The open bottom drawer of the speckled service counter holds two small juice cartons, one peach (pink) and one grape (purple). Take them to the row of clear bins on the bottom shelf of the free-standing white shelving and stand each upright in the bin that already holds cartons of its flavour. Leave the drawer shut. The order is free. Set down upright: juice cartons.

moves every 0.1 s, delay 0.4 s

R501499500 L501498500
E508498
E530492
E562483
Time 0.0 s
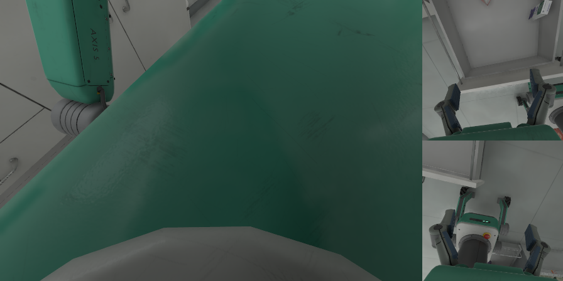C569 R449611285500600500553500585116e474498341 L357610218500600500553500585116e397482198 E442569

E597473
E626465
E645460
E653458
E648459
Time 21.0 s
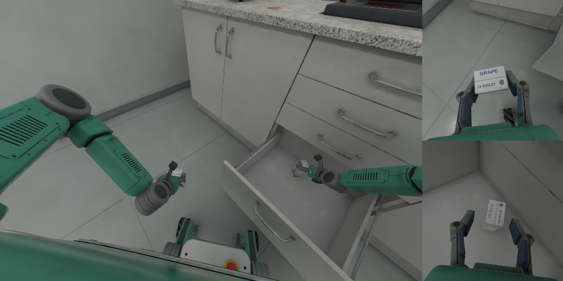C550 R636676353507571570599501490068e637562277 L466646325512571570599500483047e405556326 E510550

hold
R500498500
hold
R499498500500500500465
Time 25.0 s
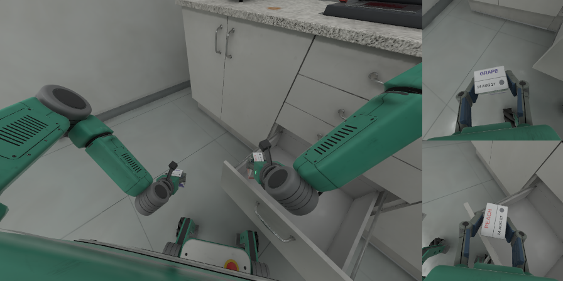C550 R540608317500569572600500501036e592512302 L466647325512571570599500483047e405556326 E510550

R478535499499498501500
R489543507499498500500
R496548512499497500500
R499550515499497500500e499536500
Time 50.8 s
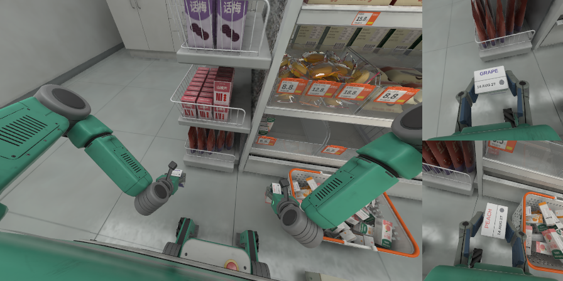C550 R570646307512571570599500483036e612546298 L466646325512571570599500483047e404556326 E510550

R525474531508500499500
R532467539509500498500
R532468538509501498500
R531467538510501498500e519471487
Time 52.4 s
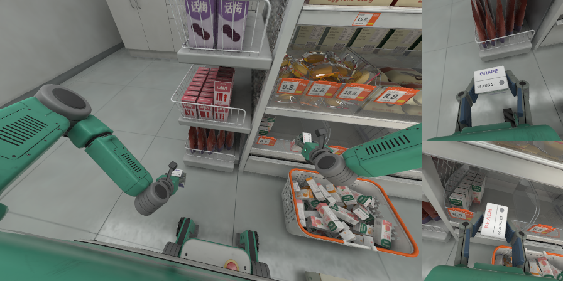C550 R605615355516543589598500482036e629516286 L466646325512571570599500483047e405556326 E510550

R504501524
R504504520
R503508518
R503512515
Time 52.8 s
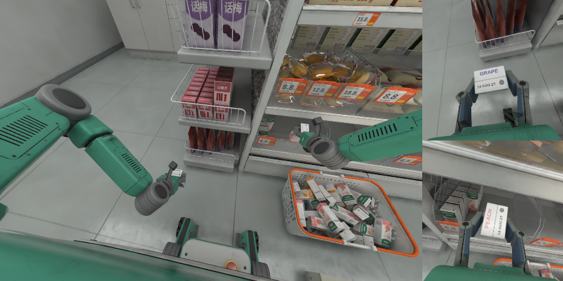C550 R607615366516543589598500482036e626517289 L466647325512571570599500483047e405556325 E510550

R502514514
R502517513
R502518512499500500500
R502519511498500500500e493522506
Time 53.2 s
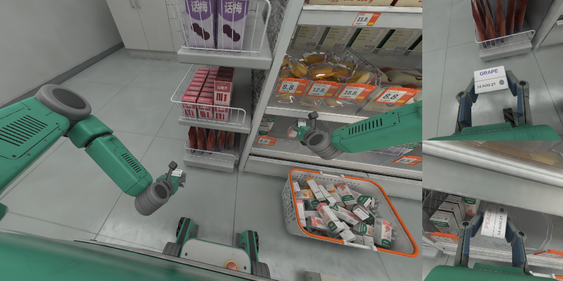C550 R609617376516543589598500482036e623521291 L466647325512571570599500483047e405556325 E510550

R502518511497500500500e493520505
R502520510494500501500
R501519508490500502500
R502517506486500502500
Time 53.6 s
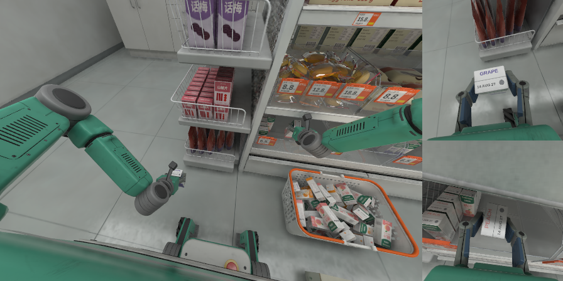C550 R610626382516544589598500482036e620530295 L466647325512571570599500483047e405556325 E510550

R501516504483500503500
R500515503485500503500
R499513502489500502500
R500512500493500501500
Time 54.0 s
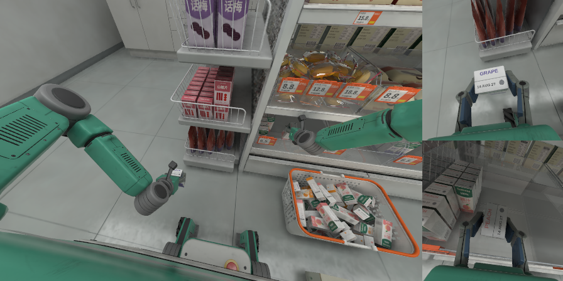C550 R611635386515553583598500482036e615534297 L466646325512571570599500483047e405556325 E510550

R500509500496501501500
R500504499
R500500499500500500500
hold
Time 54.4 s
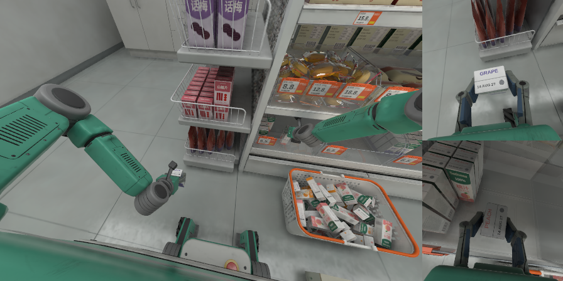C550 R611641388513568572598500482036e609535300 L466646325512571570599500483047e405556325 E510550

hold
R500500498500500500526
hold
hold
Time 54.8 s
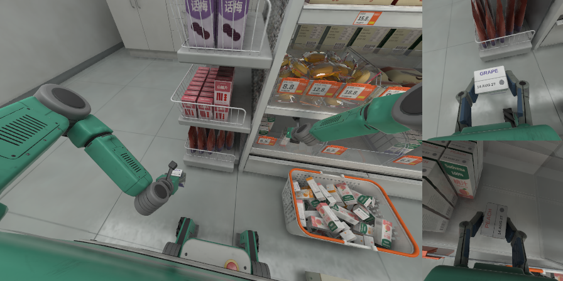C550 R611644388513570570598500481036e607536301 L466646325512571570599500483047e405556325 E510550

hold
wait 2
R499496498
R498487489
R496477479
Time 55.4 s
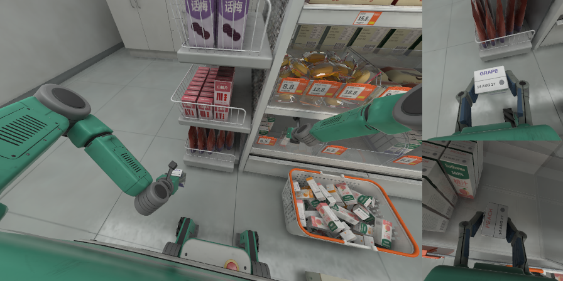C550 R611644388513571570598500481056e608536301 L466646325512571570599500483047e405556325 E510550

R496472472
R494474469
R494478462
R492482455e517475487
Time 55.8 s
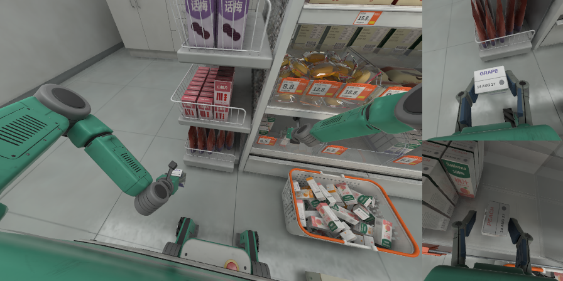C550 R610641385513570570598500481062e610530300 L466646325512571570599500483047e405556325 E510550

R491487448e518479486
R488491446e515485488
R484495446e511491491
R479499448e507497495
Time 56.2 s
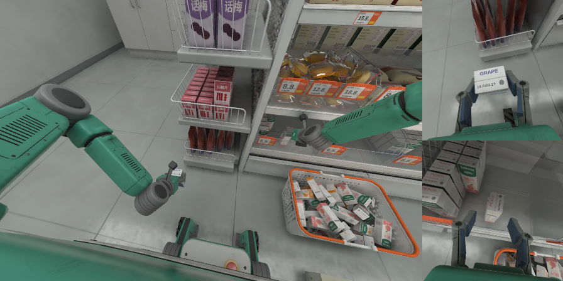C550 R608633374513570570598500481062e614520297 L466646325512571570599500483047e405556325 E510550

R473505450e500507502
R468509452e493514508
R465510454499499499500e489520511
R465510454e487524512
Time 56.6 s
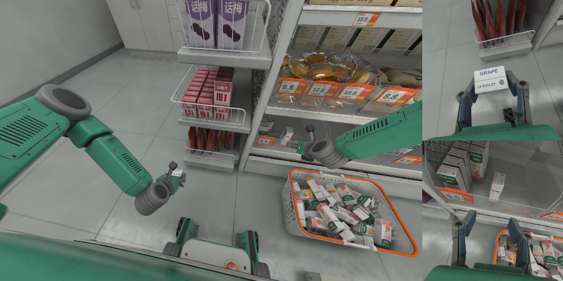C550 R602629349513570570598500482062e621513291 L466647325512571570599500483047e405556325 E510550

R464510454500499500500
R465511454
R465511455
R467510457
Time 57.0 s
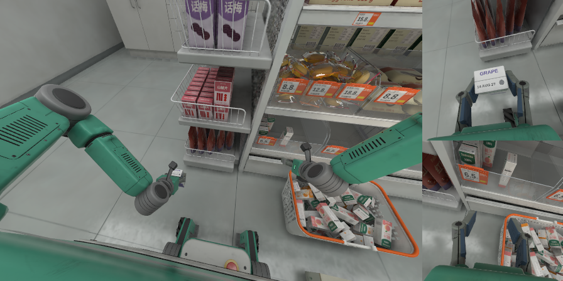C550 R589633330513571569598499482062e618519295 L466646325512571570599500483047e405556326 E510550

R479506473
R492501489
hold
hold
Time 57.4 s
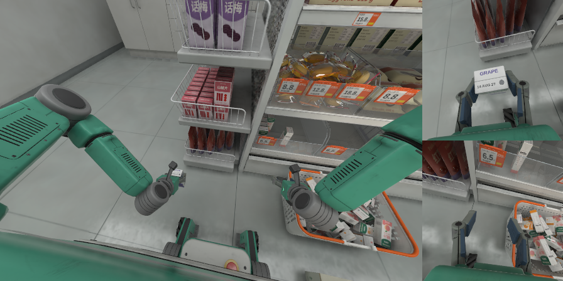C550 R576637313512571570598500483062e611530299 L466646325512571570599500483047e405556326 E510550

hold
hold
R500499500 B498500500
B493498500
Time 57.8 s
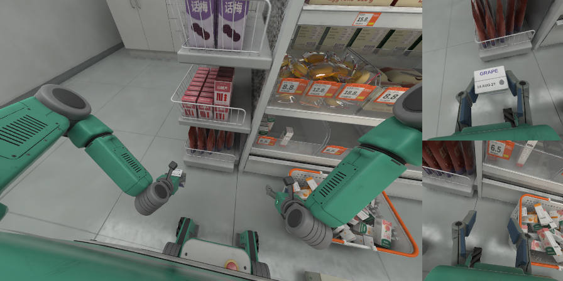C550 R571639306512571570598500483062e607536301 L466646325512571570599500483047e405556326 E510550

B484495500
B475492500
B467489500
B460487499
B452485499
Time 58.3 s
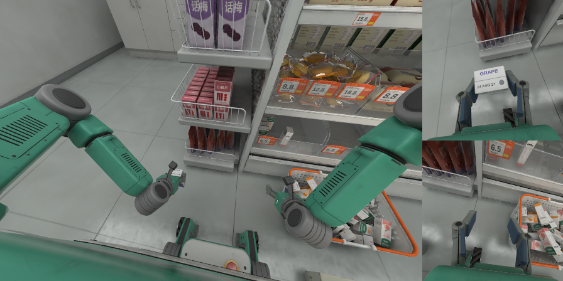C550 R571639306512571570598500483062e607536301 L466647325512571569599500483047e405556325 E510550

B446484499
B441482500
B437480500
B433479499
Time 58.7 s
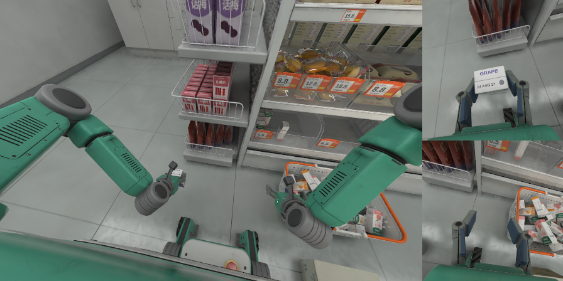C550 R571639306512571570598500483062e608536298 L467647325512571570599500483047e406556322 E510550

B431478499
B430478499
B430478499
B430478499
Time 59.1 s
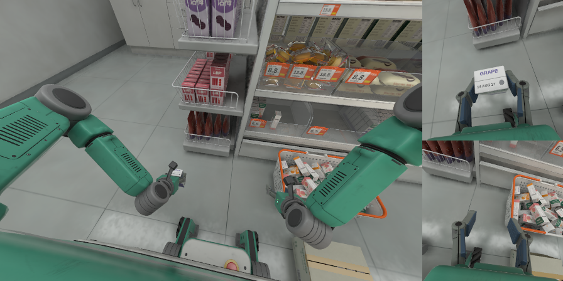C550 R571639306512571570598500483062e608536301 L467647325512571570599500483047e406556325 E510550

B432478500
B436480500
B441481499
B445483499
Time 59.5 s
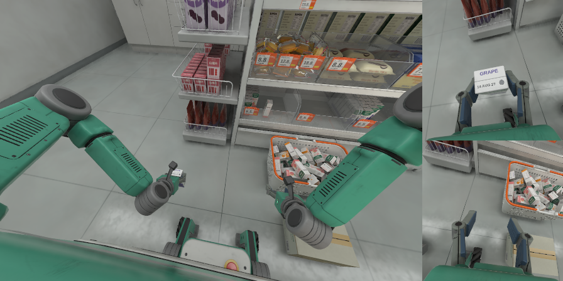C550 R571639306512571570599500483062e608536297 L466647325512571570599500483047e406556322 E510550

B451485499
B458487500
B466489500
B474491500
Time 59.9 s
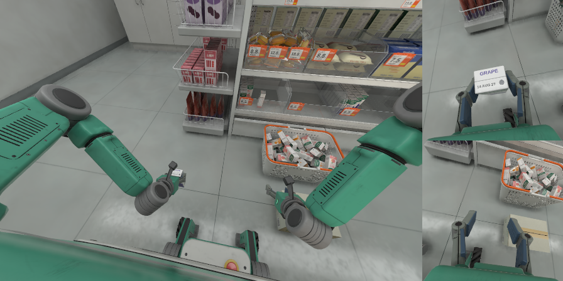C550 R571639306512571570599500483062e607536301 L466646325512571570599500483047e405556326 E510550

B482494500
B491497500
B497498499
L499499500 B501495499
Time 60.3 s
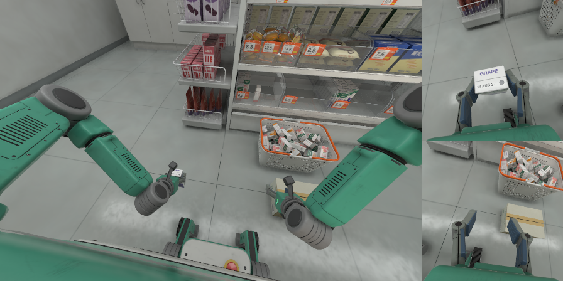C550 R571639306512571570599500483062e607536301 L466646325512571570599500483047e405556326 E510550

B501489498
B501482497
B501475496
B501470496
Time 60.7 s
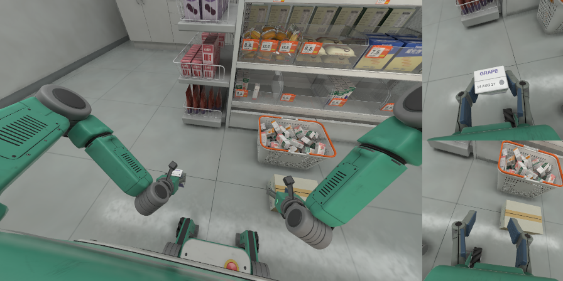C550 R571639306512571570599500483062e607536301 L466646325512571570599500483047e405556326 E510550

B501465495
B501460493
B501455492
B501450492
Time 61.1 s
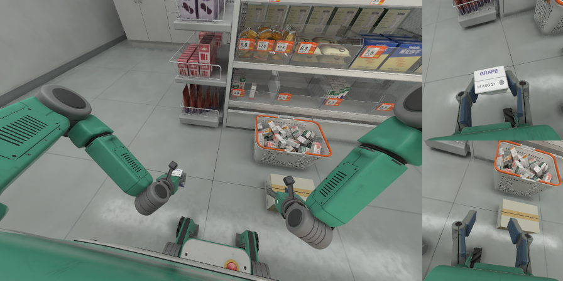C550 R572639306513571570598499483062e609536301 L467647325512571570599500483047e407556326 E510550

B502445491
B502441490
B502438490
B502434490
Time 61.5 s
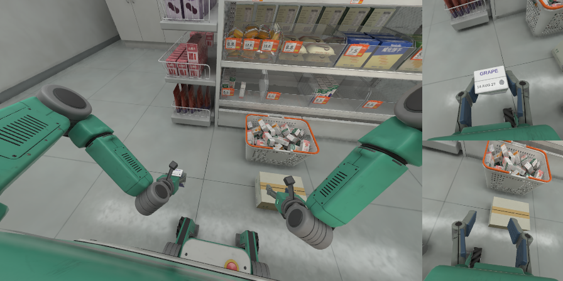C550 R572639306512571570598500483062e611536300 L467647325512571570599500483047e409556325 E510550

B502431489
B502429488
B502427488
B502425488
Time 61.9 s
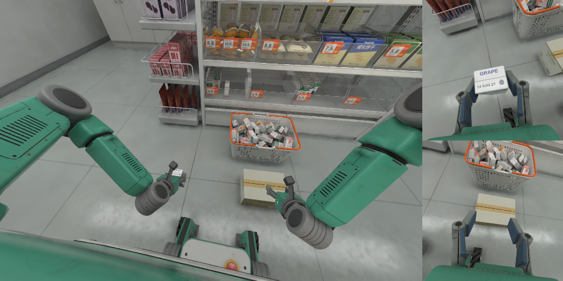C550 R572639306512571570598500483062e612536300 L467647325512571570599500483047e410556325 E510550

B502423487
B502423487
B502422487
B502423488
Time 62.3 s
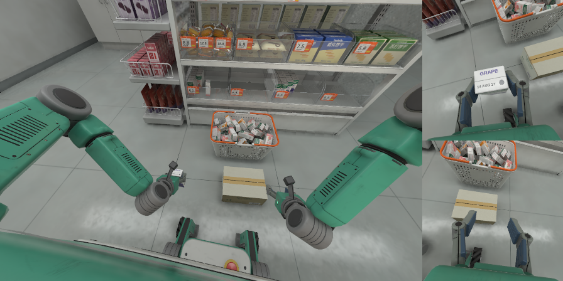C550 R571639306512571570599500483062e608536301 L467647325512571570599500483047e406556326 E510550

B502423488
B502424488
B502425487
B502427488
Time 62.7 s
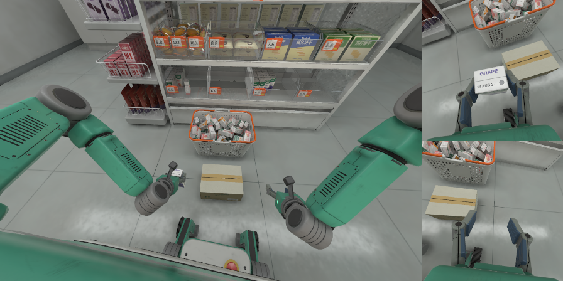C550 R571639306512571570599500483062e608536301 L466647325512571570599500483047e406556325 E510550

B502430488
B501433489
B501437490
B502440490
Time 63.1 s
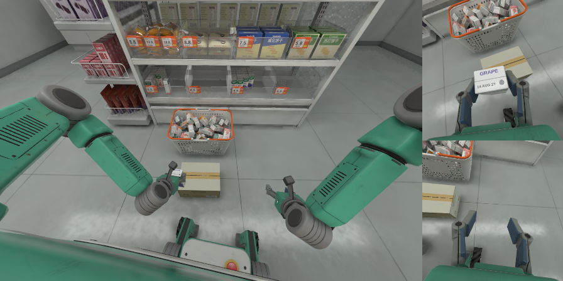C550 R571639306512571570599500483062e607536301 L466647325512571570599500483047e405556326 E510550

B502444491
B502448491
B501453492
B501458493
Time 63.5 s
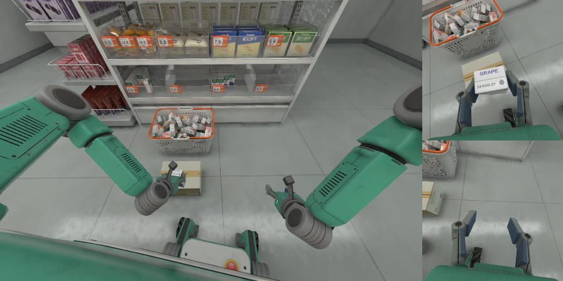C550 R571639306512571570599500483062e610536301 L466646325512571570599500483047e408556326 E510550

B501463494
B501469495
B501474496
B501480497
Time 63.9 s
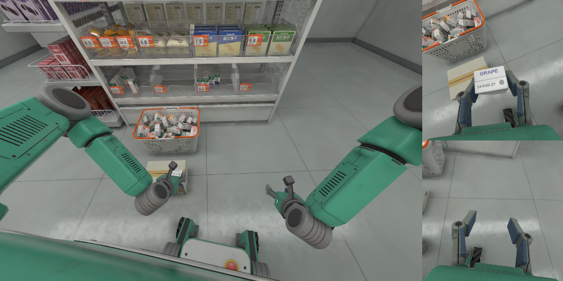C550 R570639306512571570599500483062e609536301 L466646325512571570599500483047e407556325 E510550

B501486498
B500492498
B501497499
B506499500
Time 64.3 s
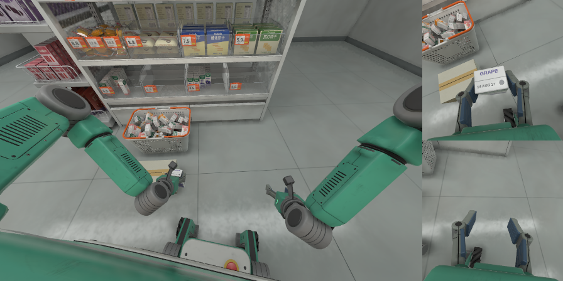C550 R570639306512571570599500483062e607536301 L466646325512571570599500483047e405556326 E510550

B514498500
B522496500
B530495500
B538494500
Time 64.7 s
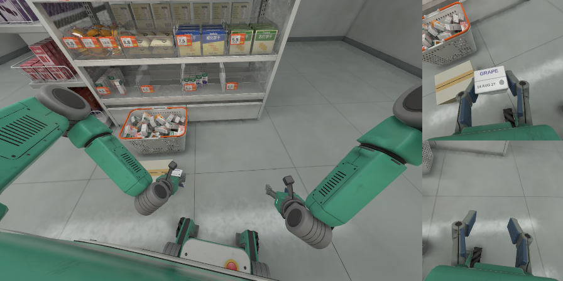C550 R570639307512571570599500483062e607536302 L466646325512571570599500483047e404556326 E510550

B546493500
B552492500
B558491500
B562490499
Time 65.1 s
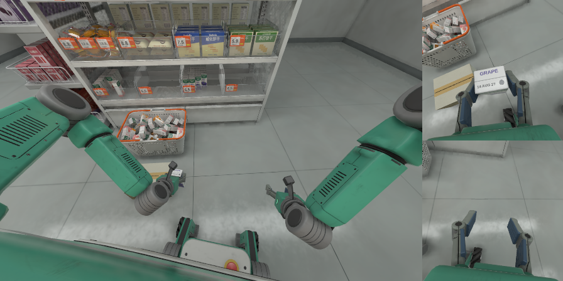C550 R571639307512571570598500483062e608536304 L466647325512571570599500483047e406556328 E510550

B567490499
B570489499
B572489500
B573489500
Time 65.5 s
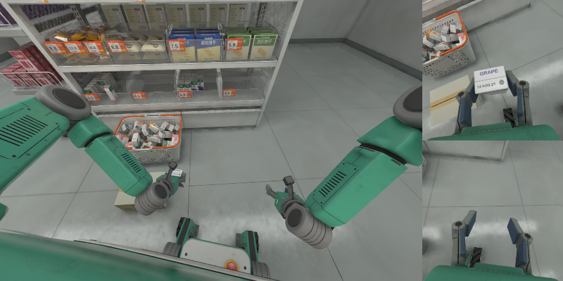C550 R571639306512571570598500483062e609536305 L466647325512571570599500483047e407556329 E510550

B573489500
B572488499
B571488499
B569489499
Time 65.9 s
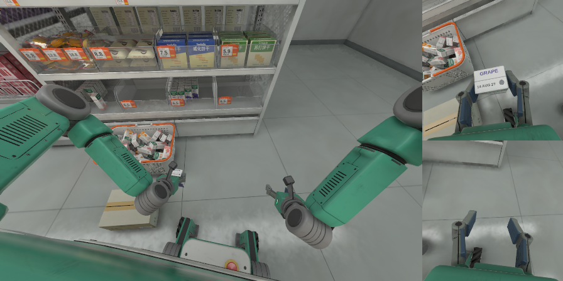C550 R571639306512571570598500483062e607536301 L466647325512571570599500483047e405556325 E510550

B566490500
B561491500
B555491500
B548492499
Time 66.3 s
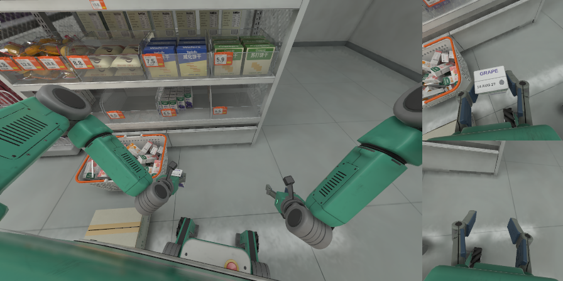C550 R571639306512571570598500483062e607536301 L466647325512571570599500483047e405556325 E510550

B542493499
B535495500
B527496500
B519497500
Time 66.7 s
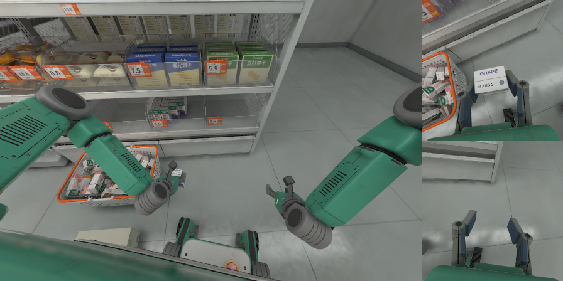C550 R571639306512571570599500483062e608536303 L466647325512571570599500483047e406556328 E510550

B511498500
hold
hold
hold
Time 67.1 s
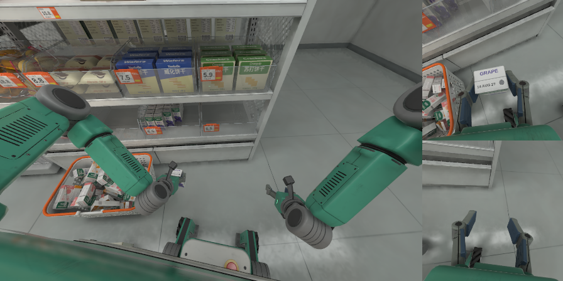C550 R571639306512571570599500483062e607536302 L466647325512571570599500483047e405556326 E510550

hold
L500485518504497500500
L499472537508495500500
L499465548510493499500
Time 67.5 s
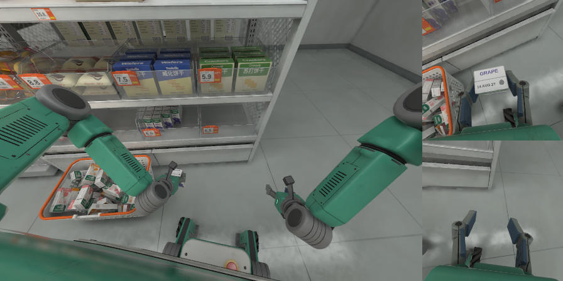C550 R571639306512571570599500483062e607536301 L466646325512571570599500483047e405556326 E510550

L499466547510493499500e493479501
L499465547511493500500
L499465546511493500500
L499465546510493499500
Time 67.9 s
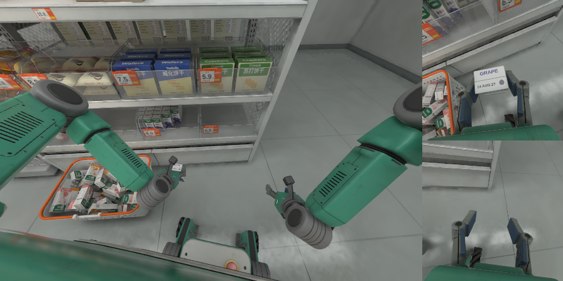C550 R571639306512571570599500483062e607536301 L466640335509566575599501488047e404549327 E510550

L499466545510494499500
L499469544509494500500e500486501
L499474542508495500500e502490501
L498482539506496500500e502493502
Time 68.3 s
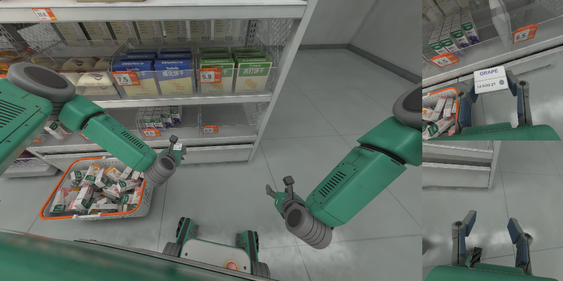C550 R571639306512571570599500483062e607536301 L465627354501554584600501498047e403541327 E510550

L498489535e502496501
L498495532
L498497531501500500500
L498499529
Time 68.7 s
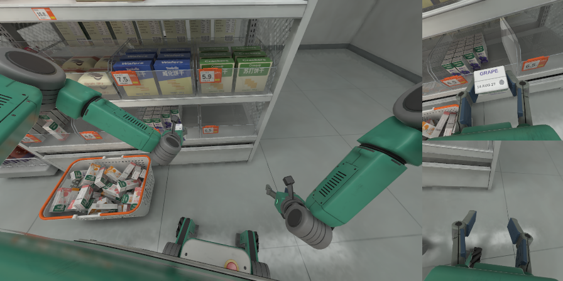C550 R571639306512571570599500483062e607536301 L465615373494544590600500506047e404535327 E510550

L498499528
L499500526
L499502523
L499506519
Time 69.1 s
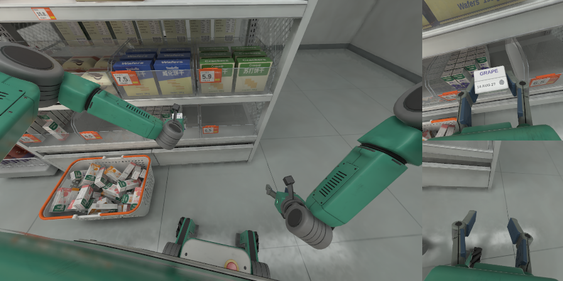C550 R571639306512571570598500483062e607536301 L464614387493542590600500507047e405535328 E510550

L498509516
L499512514e505516501
L499514513e506518501
L499517512499500499500e508515501
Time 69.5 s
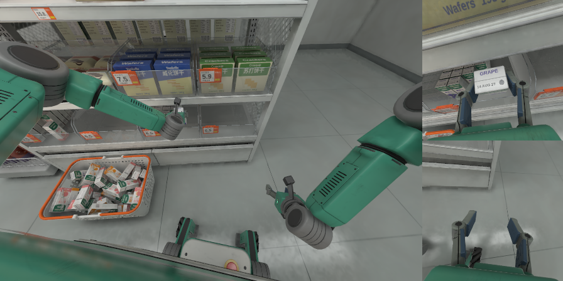C550 R571639306512571570598500483062e607536301 L463615397493542590600500507047e407535328 E510550

L500517512e510513501
L500519511498500500500e511515501
L499520510496500500500
L499518510493500500500
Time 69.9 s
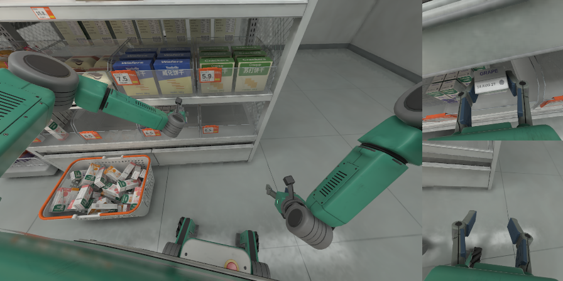C550 R571639306512571570599500483062e607535301 L463621403493542590600500507047e409540329 E510550

L499518508489500499500
L500517506485500499500
L499516504484500499500
L501513503486500499500
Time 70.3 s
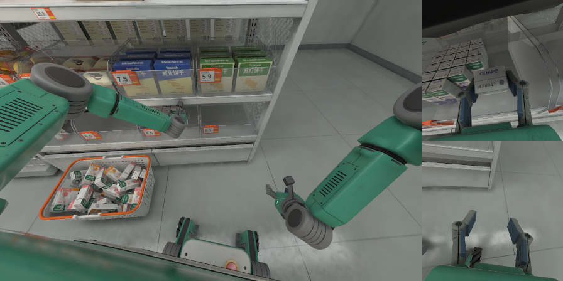C550 R571639306512571570599500483062e607536301 L462631409493547588600500507047e414546329 E510550

L500512501489500499500
L500510500493500499500
L500509499
L500505499499500500500
